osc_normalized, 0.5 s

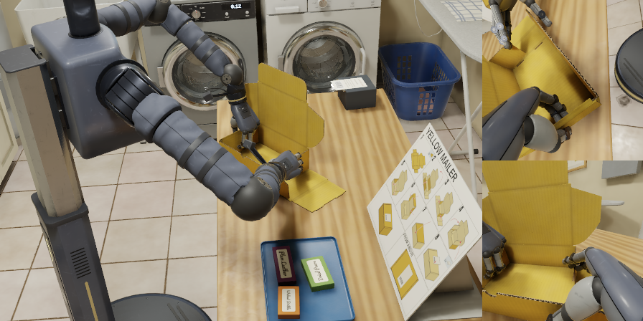R 493 -104 63, 12 71 -69, 97 5 23, 96, tips 15 -11 124, 21 103 125, 4 104 125, -13 106 121, -28 103 103. L 496 123 39, -5 34 -94, -12 93 35, 9, tips 16 -40 123, 23 -64 123, 6 -64 123, -10 -44 56, -22 -42 51. Base. Camera -310 -1394 1084, 39 74 -55, 86 -51 -7

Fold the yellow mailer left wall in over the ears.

[0.000, 0.000, 0.000, 0.000, 0.000, 0.000, -1.00, 0.000, 0.000, 0.000, 0.000, 0.000, 0.000, -0.006, 0.007, 0.000, 0.001, -0.005, 0.006, 0.000, 0.000, 0.000, -0.003, -0.001, 0.069, -0.300, -0.041, -0.010, 0.99, -0.021, 0.151, 0.091, 0.004, -0.074, 0.023, 0.001, -0.075, 0.037, 0.000, 0.000, 0.000, -0.003, 0.000, -0.006, 0.000, 0.000, 0.000]
